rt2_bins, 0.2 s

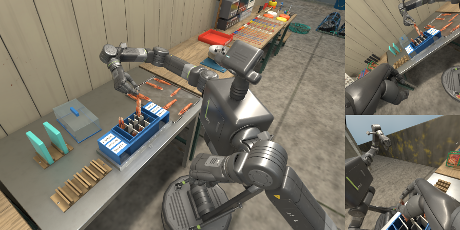R 373 -236 1167, -70 28 -66, 36 93 2, 4, tips 16 33 124, 16 60 125, 7 44 64, -10 42 58, -21 41 52. L 261 302 1236, 0 0 -100, -65 76 0, 9, tips 15 -30 124, 16 -65 126, 6 -43 74, -10 -40 66, -21 -40 59. Base. Camera 460 552 1753, -24 -69 -68, -96 26 7

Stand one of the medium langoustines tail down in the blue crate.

0 129 128 100 130 127 128 255 128 128 128 128 128 128 128 128 128 128 128 128 128 128 128 128 128 128 128 128 128 230 128 128 128 128 128 128 128 128 128 128 128 128 128 128 128 128 128 128
